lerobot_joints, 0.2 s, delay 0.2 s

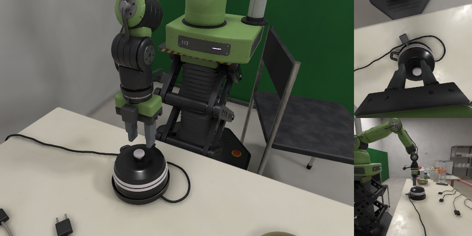R joints 3 63 9 93 8 23 -3, 460 11 709, 0 0 -100, 0 100 0, 40. Torso joints 162. Camera 838 277 1116, -73 -33 -60, -42 91 2
{"j1.pos": 3.0, "j2.pos": 63.1, "j3.pos": 8.5, "j4.pos": 93.3, "j5.pos": 8.2, "j6.pos": 23.3, "j7.pos": -2.6, "grip.pos": 43, "t1.pos": 162.5}

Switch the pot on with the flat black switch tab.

{"j1.pos": 5.8, "j2.pos": 63.8, "j3.pos": 7.6, "j4.pos": 109.4, "j5.pos": 6.6, "j6.pos": 6.7, "j7.pos": -3.3, "grip.pos": 0, "t1.pos": 162.4}
